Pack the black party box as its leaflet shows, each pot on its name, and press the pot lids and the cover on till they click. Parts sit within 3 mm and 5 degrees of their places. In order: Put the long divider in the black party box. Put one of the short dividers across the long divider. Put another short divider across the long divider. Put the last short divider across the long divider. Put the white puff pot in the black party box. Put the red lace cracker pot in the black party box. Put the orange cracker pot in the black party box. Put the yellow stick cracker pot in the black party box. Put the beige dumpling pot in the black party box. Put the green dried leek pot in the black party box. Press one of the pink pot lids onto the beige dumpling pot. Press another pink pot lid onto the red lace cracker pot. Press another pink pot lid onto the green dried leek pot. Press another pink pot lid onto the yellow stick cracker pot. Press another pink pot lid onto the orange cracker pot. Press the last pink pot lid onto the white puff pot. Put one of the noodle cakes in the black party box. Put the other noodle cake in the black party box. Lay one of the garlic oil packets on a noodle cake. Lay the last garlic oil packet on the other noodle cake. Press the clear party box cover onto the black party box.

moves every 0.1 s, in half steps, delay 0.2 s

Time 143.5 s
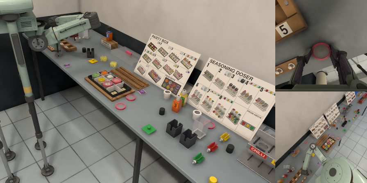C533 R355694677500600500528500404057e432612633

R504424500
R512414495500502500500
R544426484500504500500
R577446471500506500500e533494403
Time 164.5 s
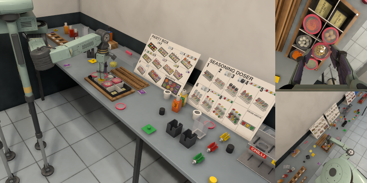C533 R456676572501600500471500404057e391626511

R498508502
hold
hold
hold
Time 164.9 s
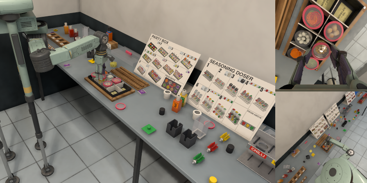C533 R454680574500600500471500404057e390628510

R500504500
R498510500500498500500
R498512500
R500512500
R500510500
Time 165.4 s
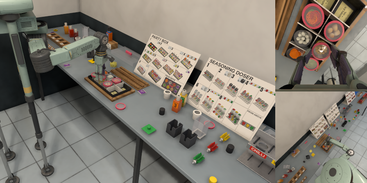C533 R453681574500600500472500404057e390628510

R500510500
R500510500
R500512502
R500512500
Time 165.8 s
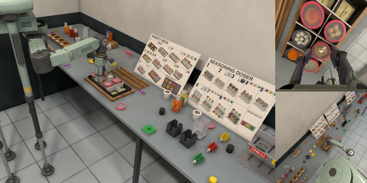C533 R454683574500600500472500404057e390630510

R500514500
R500518500
R502500500
hold
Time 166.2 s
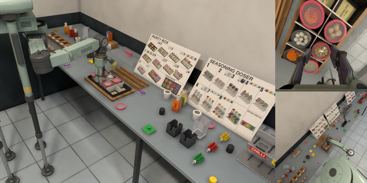C533 R453684574500600500472500404057e390630510

hold
R498500500
hold
hold
